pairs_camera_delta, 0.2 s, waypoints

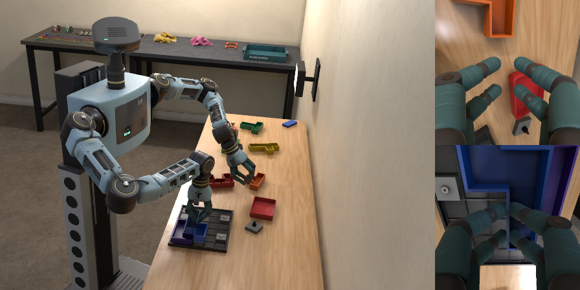R -68 255 1632, -7 90 44, -99 -11 7, 0, tips 19 -6 130, 19 7 130, -19 6 130, -19 -6 130. L 123 138 1882, 46 83 30, 83 -30 -47, 13, tips 19 15 131, 19 -15 131, -19 -15 131, -19 15 131. Base. Camera 1034, 5 -89 -45

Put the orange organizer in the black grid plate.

R: position x=-2 y=-7 z=+27 rotation rx=+0.2 ry=-0.1 rz=+0.3 thumb thumb_x=+0 thumb_y=+22 thumb_z=-13 index index_x=+0 index_y=-37 index_z=-31 middle middle_x=+0 middle_y=-36 middle_z=-30 ring ring_x=+0 ring_y=+35 ring_z=-27 | L: position x=+26 y=-19 z=+49 rotation rx=+1.4 ry=+2.9 rz=-2.3 grip=-1 thumb thumb_x=+0 thumb_y=-1 thumb_z=+0 index index_x=+0 index_y=-1 index_z=+0 middle middle_x=+0 middle_y=+0 middle_z=+0 | base forward=+0 left=+0 turn_left=+0.0
